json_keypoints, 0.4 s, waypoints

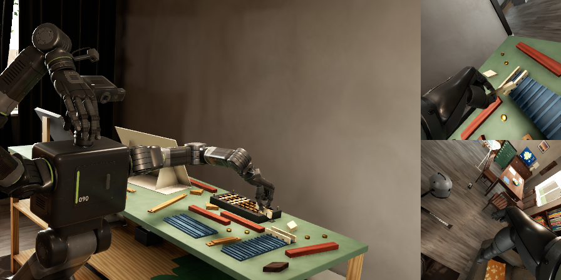R 422 -272 1361, 0 0 -100, 100 0 0, 96, tips 15 -12 123, 21 106 124, 4 106 125, -13 107 122, -28 104 102. L 355 588 982, 3 7 -100, -37 -93 -8, 0, tips 15 -37 124, 16 -56 126, 6 -44 71, -10 -41 63, -21 -39 57. Base. Camera 1371 -877 1572, -66 73 -19, 73 68 7
{"right": {"points": [422.1, -272.3, 1481.2, 363.5, -272.2, 1361.4, 479.5, -272.2, 1360.9], "thumb": [14.9, -12.1, 123.0], "index": [21.1, 105.7, 124.2], "middle": [3.9, 106.3, 125.3], "ring": [-12.5, 106.7, 121.6], "little": [-28.2, 104.4, 102.2]}, "left": {"points": [351.9, 579.1, 1101.5, 351.6, 578.3, 981.1, 358.9, 596.8, 982.6], "thumb": [14.8, -37.1, 124.1], "index": [16.0, -55.7, 125.6], "middle": [5.8, -43.8, 71.2], "ring": [-9.6, -41.0, 63.0], "little": [-21.0, -39.3, 57.1]}, "base": [0.0, 0.0, 0.000]}

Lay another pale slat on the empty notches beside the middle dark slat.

{"right": {"points": [420.8, -271.9, 1482.5, 362.5, -271.9, 1362.6, 478.5, -271.9, 1362.3], "thumb": [14.9, -12.0, 123.1]}, "left": {"points": [264.3, 656.1, 1102.0, 264.5, 655.3, 981.6, 279.7, 668.1, 983.2], "thumb": [15.0, -39.8, 123.4], "index": [16.3, -52.6, 124.6], "middle": [5.8, -43.7, 70.9], "ring": [-9.6, -41.1, 62.8], "little": [-20.6, -39.3, 57.1]}, "base": [0.1, -0.1, 0.000]}
